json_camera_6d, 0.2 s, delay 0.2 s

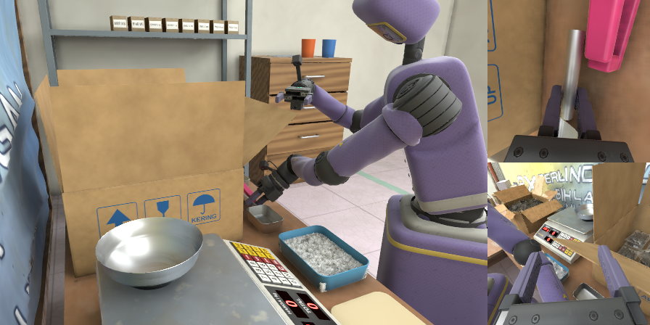R 133 -171 975, -34 36 -87, -94 -14 31, 68. L 25 124 1070, -74 66 16, 63 58 52, 17. Camera 490, 2 -95 -32
{"right": {"position": [0.133, -0.171, 0.975], "rotation": [0.005, -0.922, -0.386, -0.940, -0.137, 0.313], "gripper": 0.068}, "left": {"position": [0.025, 0.124, 1.070], "rotation": [-0.249, -0.478, 0.842, 0.628, 0.582, 0.516], "gripper": 0.017}}

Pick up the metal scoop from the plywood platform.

{"right": {"position": [0.133, -0.174, 0.973], "rotation": [0.006, -0.922, -0.387, -0.940, -0.138, 0.313], "gripper": 0.068}, "left": {"position": [0.025, 0.121, 1.069], "rotation": [-0.248, -0.480, 0.842, 0.628, 0.582, 0.516], "gripper": 0.000}}
